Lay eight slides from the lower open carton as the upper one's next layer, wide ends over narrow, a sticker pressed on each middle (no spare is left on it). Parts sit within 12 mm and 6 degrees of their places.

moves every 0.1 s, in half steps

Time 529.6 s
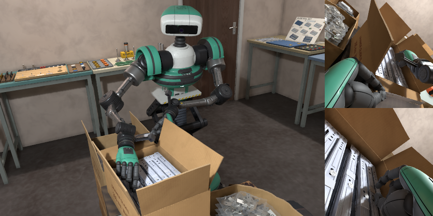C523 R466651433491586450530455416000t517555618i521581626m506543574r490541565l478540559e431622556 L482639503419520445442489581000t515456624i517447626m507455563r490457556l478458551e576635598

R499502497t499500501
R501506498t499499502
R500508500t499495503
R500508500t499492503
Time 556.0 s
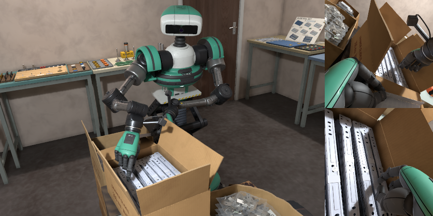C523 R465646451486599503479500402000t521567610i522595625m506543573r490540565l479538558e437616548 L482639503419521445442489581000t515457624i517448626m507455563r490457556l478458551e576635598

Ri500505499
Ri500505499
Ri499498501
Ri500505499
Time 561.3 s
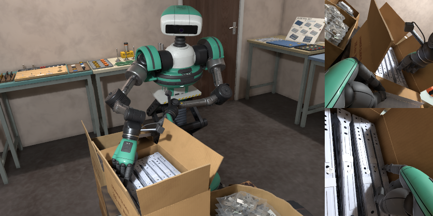C523 R462651447487599506479503402006t521564611i524628612m506543573r490540565l479538558e441616546 L482639503419520445442489581000t515457624i517448626m507455563r490457556l478458551e576635598

hold
Ri501501499
Ri500502499
Ri499502499
R499502502i498502499 Lt503476489
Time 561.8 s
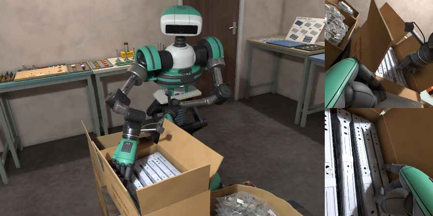C523 R462651447487599506479503402007t521564611i525629611m506543573r490540565l479538558e441616546 L482639503419521445442489581000t515457624i517448626m507455563r490457556l478458551e576635598

Ri497500500
Ri497501499
Ri497498502
R498500499t500499500i497498501
Rt500498501i498499501
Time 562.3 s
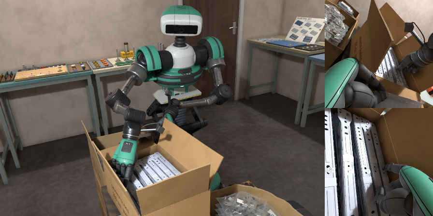C523 R463651447487599506480503402007t521564611i523629611m506543573r490540565l479538558e441616546 L483639503419520445442489581000t515457624i517448626m507455563r490457556l478458551e576635598

Rt501500500i498496503
R500498500t500501499i499497502
R500494500i500496503
R502492501t501501499i501501499
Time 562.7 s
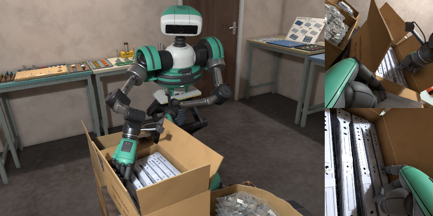C523 R462651447487599506479503402005t521564610i523625614m506543573r490540565l479538558e441616546 L482639503419521445442489581000t515457624i517448626m507455563r490457556l478458551e576635598

R504490501t500501499i502502499
R506488502i502502499
R503488503t501501499i501502499
R502488505t501501499i500502499
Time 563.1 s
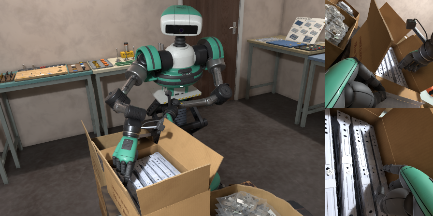C523 R463649447487599506479503402005t522565609i525627613m506543573r490540565l479538558e441616546 L482639503419521445442489581000t515457624i517448626m507455563r490457556l478458551e575635598

hold
R501496503t500501499
Rt501501499i500502499
hold
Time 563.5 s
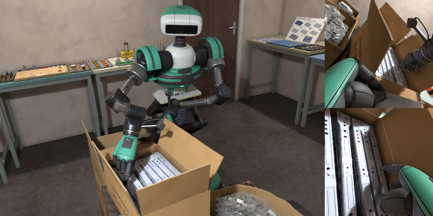C523 R463648448487599506479503402004t522566608i524627613m506543573r490540565l479538558e441616546 L482639503419521445442489581000t515457624i517448626m507455563r490457556l478458551e576635598

R500498500
Rt500501499i499498501
Rt500501499
hold
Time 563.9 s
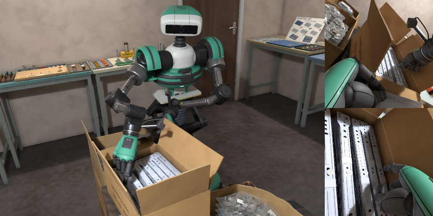C523 R463648448487599506479503402003t523567607i524627613m506543573r490540565l479538558e441616546 L482639503419521445442489581000t515457624i517448626m507455563r490457556l478458551e576635598

Ri500499501
Ri500499501
hold
Ri500501500
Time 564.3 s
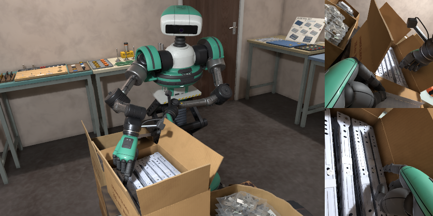C523 R463648448487599506479503402002t523567607i523626614m506543573r490540565l479538558e441616546 L482639503419521445442489581000t515457624i517448626m507455563r490457556l478458551e576635598

Rt498490507i496489506m500501501r500500501l500501502
R500494496504492501500t492459517i492468512
R497490490507482505500i492471510
R497486486508478507500
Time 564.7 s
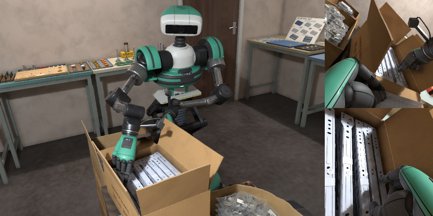C523 R463647447484598508487506401023t516532623i515595626m506544574r490540566l479539560e442614545 L482639503419521445442489581000t515457624i517448626m507455563r490457556l478458551e576635598

R497486486508476507500t498485502i499492499
R497486486507476509500t499489501i500491500
R496488488507478509500i500489500
R496490488507478509500t499500500i500488500
